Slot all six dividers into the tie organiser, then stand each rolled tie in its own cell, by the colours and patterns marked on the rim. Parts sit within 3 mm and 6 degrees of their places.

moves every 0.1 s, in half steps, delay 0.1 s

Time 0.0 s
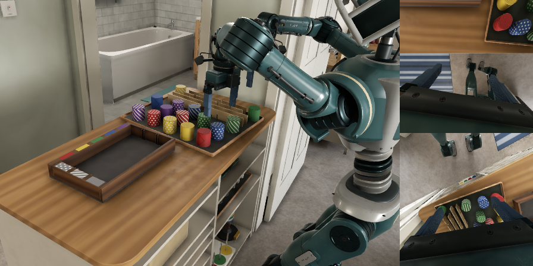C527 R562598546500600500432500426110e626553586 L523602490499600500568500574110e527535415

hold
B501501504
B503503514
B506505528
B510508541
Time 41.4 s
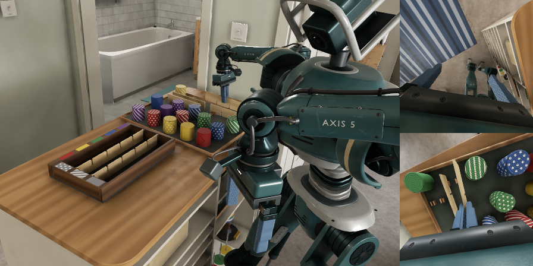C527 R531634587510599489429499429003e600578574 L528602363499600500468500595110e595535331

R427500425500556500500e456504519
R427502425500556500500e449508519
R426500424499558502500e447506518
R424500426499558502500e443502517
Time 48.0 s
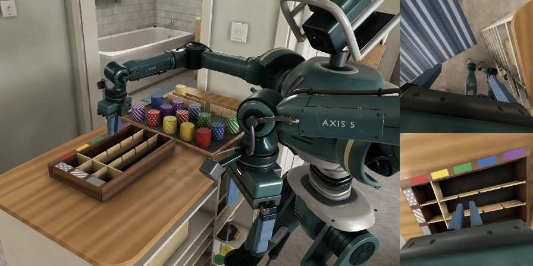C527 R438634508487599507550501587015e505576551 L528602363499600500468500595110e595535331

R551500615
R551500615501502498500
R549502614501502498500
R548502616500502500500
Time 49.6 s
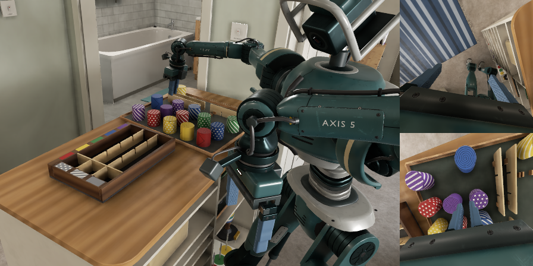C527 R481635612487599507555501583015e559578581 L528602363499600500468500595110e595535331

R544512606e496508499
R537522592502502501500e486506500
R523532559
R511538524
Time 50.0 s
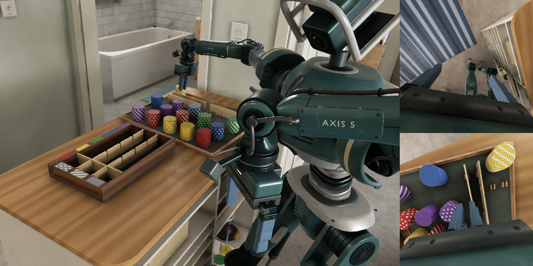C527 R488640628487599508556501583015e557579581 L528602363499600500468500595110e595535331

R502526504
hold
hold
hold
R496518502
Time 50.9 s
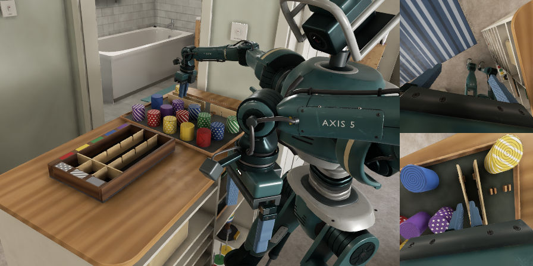C527 R487651629487599508557501582015e554580581 L528602363499600500468500595110e595535331

R500534500
R500520500
hold
hold
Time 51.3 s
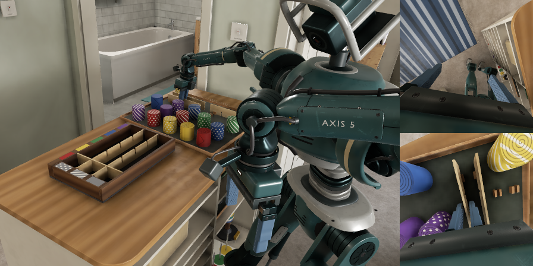C527 R487656629487599508557501582015e552580580 L528602363499600500468500595110e595535331

R500500500500500500485
hold
hold
hold
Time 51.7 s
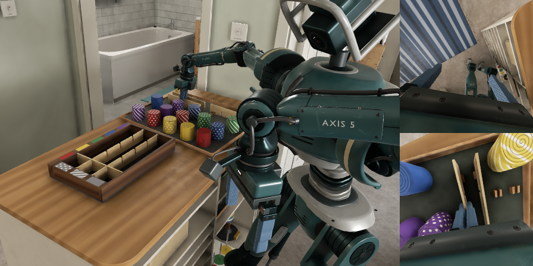C527 R487656629487599508557501582003e552580580 L528602363499600500468500595110e595535331

hold
hold
R498478499
R498452499
R501428498
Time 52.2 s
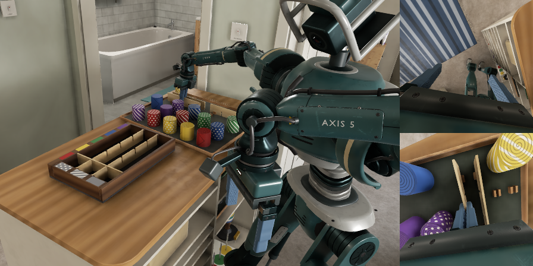C527 R487651629487599508557500582003e553580581 L528602363499600500468500595110e595535331

R501416496e522500503
R490424472
R477438441
R463464411501498498500
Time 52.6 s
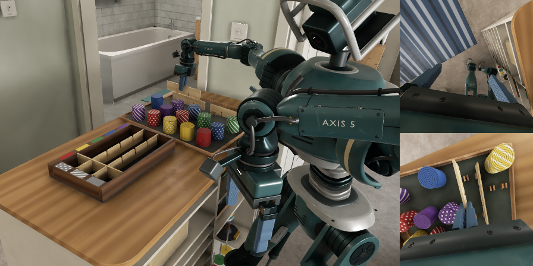C527 R484634620487599509557501582003e558579581 L528602363499600500468500595110e595535331

R457488392
R453500380498496499500
R453502380e483502496
R452502381e472504496
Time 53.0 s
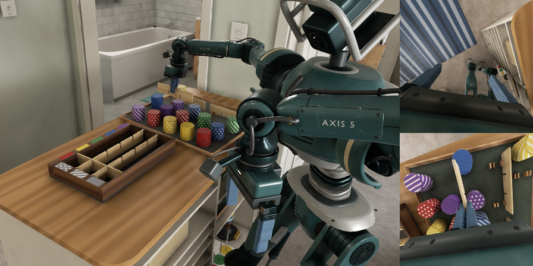C527 R474634595487599508555500584003e557578581 L528602363499600500468500595110e595535331

R450500380499498502500e463500494
R452500381e454496493
R453500382500496500500e446496488
R453500380
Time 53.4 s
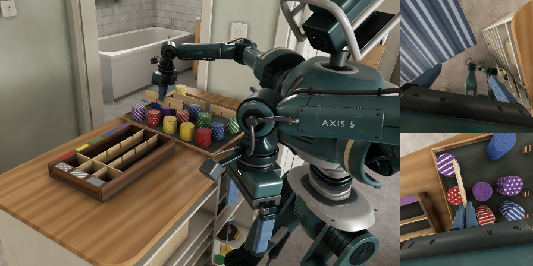C527 R464634569487599508553500585003e548578580 L528602363499600500468500595110e595535331

R453500380
R453500380498498499500
R453500382
R452500381499498502500
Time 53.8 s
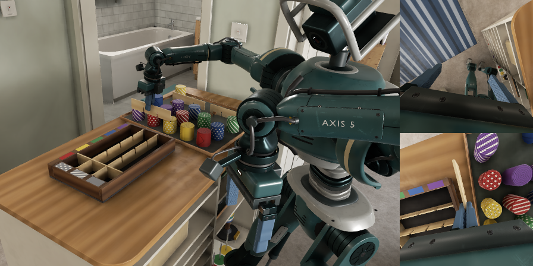C527 R455634547487599508552500585003e532577574 L528602363499600500468500595110e595535331

R452500381500496500500
R452500381e418492443 Le500500500
R452500381500498500500
R453498382499498502500
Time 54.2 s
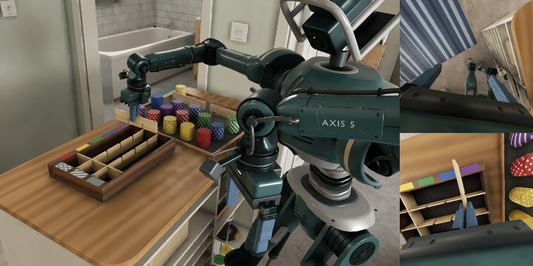C527 R445634521487599508551500586003e514576561 L528602363499600499468500595110e595534331

R455502384499498502500
R456510389499498502500
R461520404500498500500
R475532440
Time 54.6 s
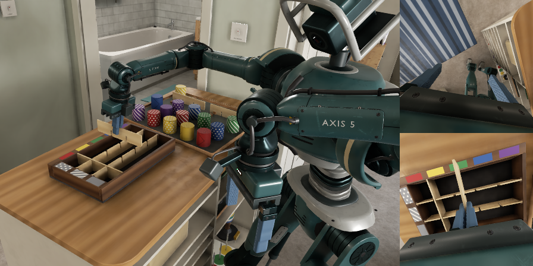C527 R436637495487599507549500587003e500577544 L528602363499600500468500595110e595534331

R489536476
R498526496
hold
hold
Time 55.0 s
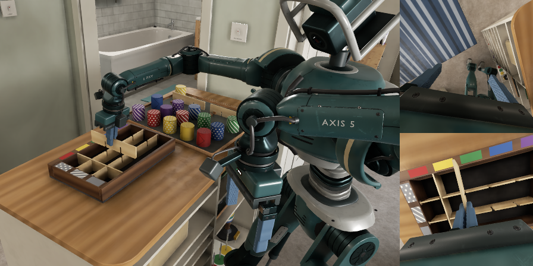C527 R435641494487599507549500587003e498579541 L528602363499600500468500595110e595534331

hold
R502506501502498501500
R502514501
R500518500
R500518500
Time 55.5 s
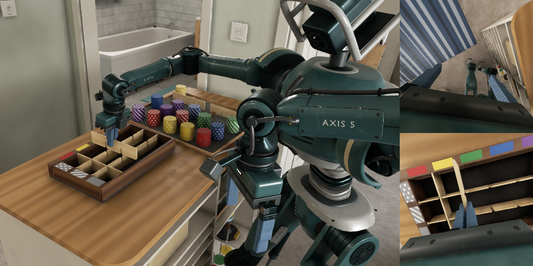C527 R435643494486599508549500587003e498580541 L528602363499600500468500595110e595535331

R500518500
R500522500
R500528500
R500532500
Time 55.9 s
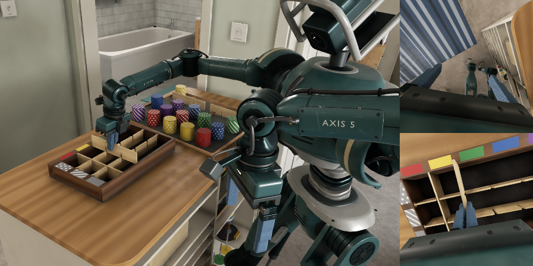C527 R435647494486599508549500587003e498582540 L528602363499600500468500595110e595535331

R500534500
R500532500e497508493
R500524500e499502497
R500516500
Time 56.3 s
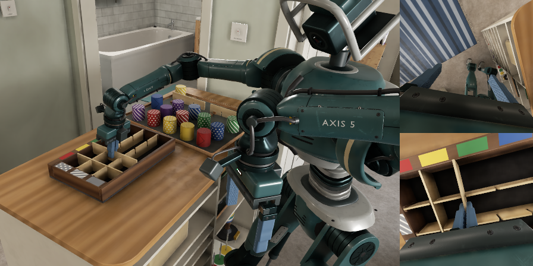C527 R435655494486599508549500587003e498583539 L528602363499600500468500595110e595534331

R500510500
R500502500
hold
hold
R500502500500500500512
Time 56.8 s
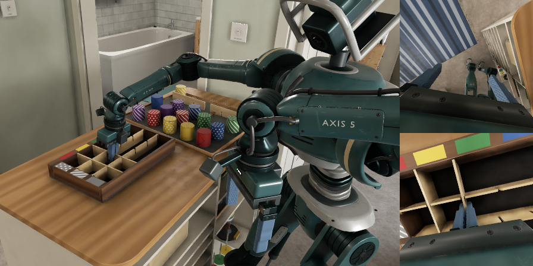C527 R435656494487599507549500587003e497584539 L528602363499600500468500595110e595535331

hold
hold
hold
hold
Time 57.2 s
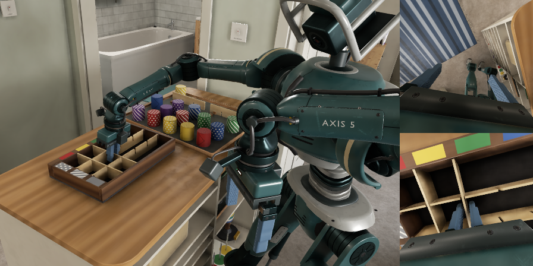C527 R435656494487599507549500587015e497584539 L528602363499600500468500595110e595535331

hold
R500478500
R500454500
R504432505
R513422513
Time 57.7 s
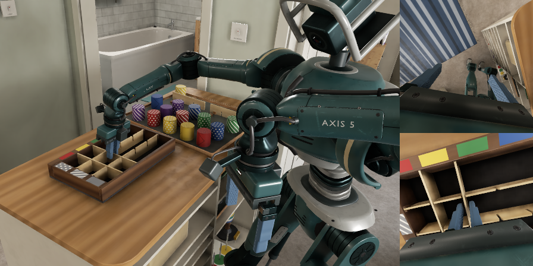C527 R435650494486599507549500587015e498581541 L528602363499600500468500595110e595535331

R531424533
R551440553499502497500
R571464574
R580488582498502496500
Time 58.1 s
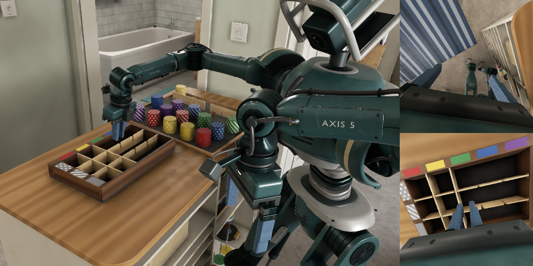C527 R446635505487599507549500587015e507576554 L528602363499600500468500595110e595535331

R585498585498502496500
R587502586498502496500
R587502586498502496500
R586502588499502494500
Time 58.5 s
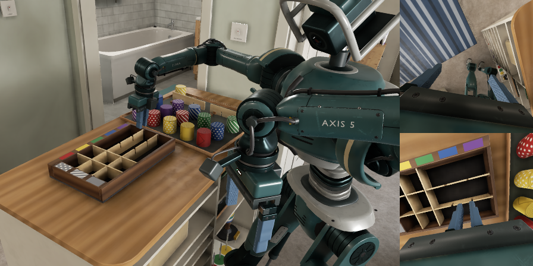C527 R461634521489599506550501586015e526577571 L528602363499600500468500595110e595535331

R587502589499502494500
R587502586498502496500
R585500585498502496500e616508532 Le500500500
R585500585498502496500e615510522
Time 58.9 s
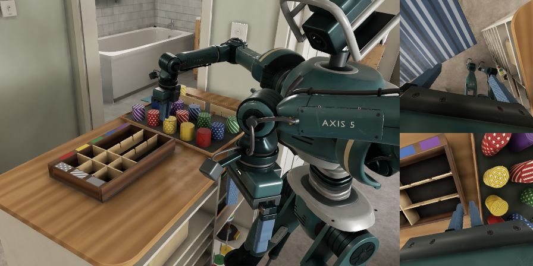C527 R482635543492600504552501586015e551578580 L528602363499600500468500595110e595535331

R587502586498502496500e618510511
R584502587499502494500e613504503
R584500587e608508493
R587500586498502496500e604506485
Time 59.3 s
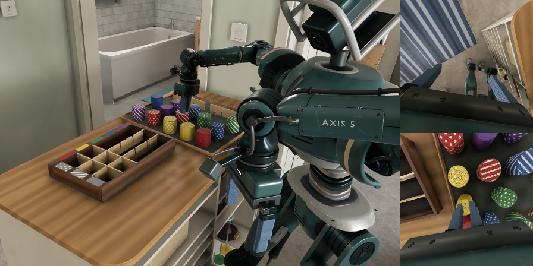C527 R498635559494600503553500585015e576580581 L528602363499600500468500595110e595534331

R585500585498502496500e595502479
R586500588499502497500e587502474
R586500588499502497500e579502471
R587502586498502496500e569496472
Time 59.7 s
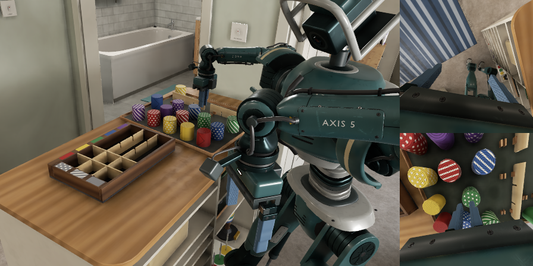C527 R516635578496600502554501584015e596580576 L528602363499600500468500595110e595534331

R585500585498502496500e557494473
R584500587499502497500e545498475
R574512576499502497500e532500481
R565528565499502497500e524504485
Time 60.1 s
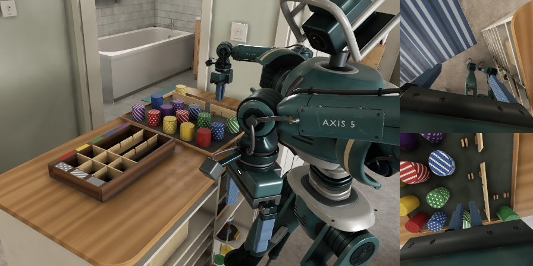C527 R534636597498600500555501583015e607580570 L528602363499600500468500595110e595534331

R538536540e513508492
R514536514e501512498
R502522504
hold
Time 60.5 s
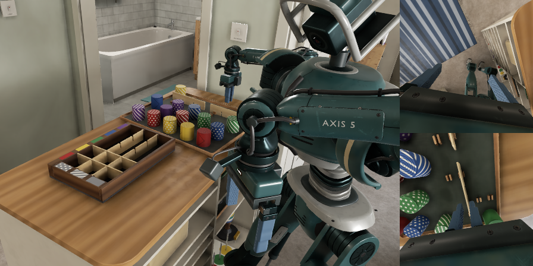C527 R541643604499600500556501583015e609582569 L528602363499600500468500595110e595534331

hold
hold
R497518501
R494536501500502500500
